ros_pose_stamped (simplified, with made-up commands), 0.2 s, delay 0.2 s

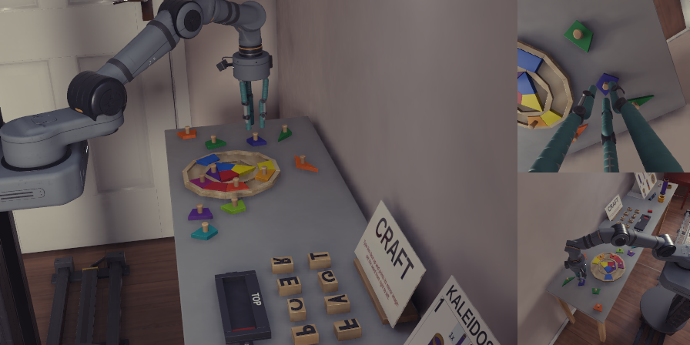R 595 354 64, -1 -1 -100, -18 98 -1, 30. Base. Camera 361 -1575 872, 11 89 -44, 99 -15 -4
pose: {position: {x: 0.5952, y: 0.3536, z: 0.0643}, orientation: {x: 0.089, y: -0.996, z: 0.005, w: 0.003}}
gripper: {position: 0.0296}
base: {forward: 0.0000, left: 0.0000, turn_left: 0.000}

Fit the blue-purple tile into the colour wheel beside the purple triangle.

pose: {position: {x: 0.5978, y: 0.3569, z: 0.0583}, orientation: {x: 0.089, y: -0.996, z: -0.001, w: 0.000}}
base: {forward: 0.0000, left: -0.0001, turn_left: 0.000}
